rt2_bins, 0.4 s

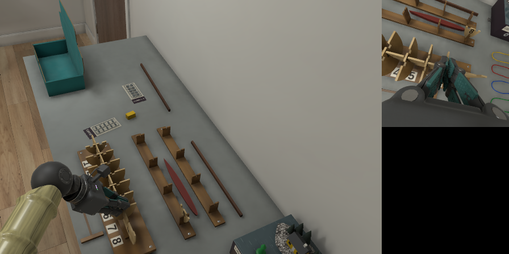R 596 -448 108, 60 -12 -79, -18 -98 1, 3. Camera 374 -966 948, 47 55 -69, 80 -59 8

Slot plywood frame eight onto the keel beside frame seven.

0 128 128 125 128 128 128 205
